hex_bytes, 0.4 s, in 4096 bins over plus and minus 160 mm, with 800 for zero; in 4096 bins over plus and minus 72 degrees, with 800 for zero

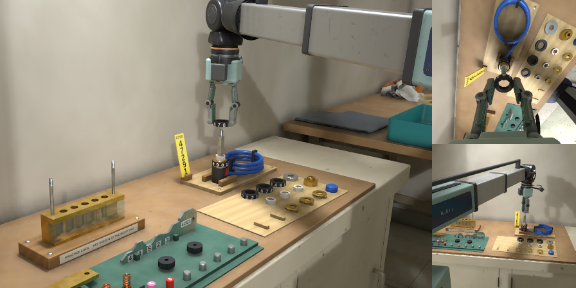R 23 250 1127, 0 100 0, 95 0 -30, 37. Base. Camera 412, 1 27 96, 100 -4 0

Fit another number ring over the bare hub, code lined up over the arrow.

80B80283B800800800B7D800800800
